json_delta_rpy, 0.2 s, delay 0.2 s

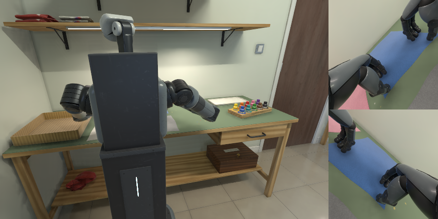R 580 -238 17, 0 0 -100, 100 7 0, 30, tips 16 22 124, 26 70 125, 6 68 125, -15 69 121. L 581 -55 17, 0 -1 -100, -96 28 0, 29, tips 17 -24 124, 26 -69 125, 6 -69 125, -15 -69 121. Base. Camera -621 -19 489, 92 -17 -36, -19 -98 -2

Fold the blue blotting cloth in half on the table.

{"right": {"position": {"x": -0.5, "y": -0.4, "z": 0.7}, "grip": 0.21, "index": {"index_x": -0.2, "index_y": -3.2, "index_z": -0.7}, "middle": {"middle_x": 0.0, "middle_y": -2.6, "middle_z": 0.0}, "ring": {"ring_x": 1.3, "ring_y": -3.4, "ring_z": 0.0}}, "left": {"grip": 0.17, "thumb": {"thumb_x": 0.0, "thumb_y": -2.3, "thumb_z": 0.0}, "index": {"index_x": 0.9, "index_y": -2.1, "index_z": -0.6}, "middle": {"middle_x": 0.0, "middle_y": 2.8, "middle_z": 0.0}, "ring": {"ring_x": 0.2, "ring_y": 2.6, "ring_z": 0.0}}}
